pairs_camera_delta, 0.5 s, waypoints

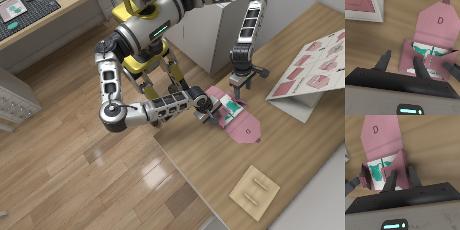R 196 14 770, 52 39 76, -68 72 10, 33. L 321 -107 770, 33 57 76, -75 64 -16, 60. Base. Camera 759, -8 -38 -92

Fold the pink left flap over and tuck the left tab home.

R: position x=+0 y=+3 z=+5 rotation rx=-0.3 ry=-0.7 rz=+0.4 grip=-1 | L: position x=-6 y=+21 z=+30 rotation rx=-20.3 ry=-20.5 rz=+10.5 grip=-6 | base forward=+0 left=+0 turn_left=+0.0
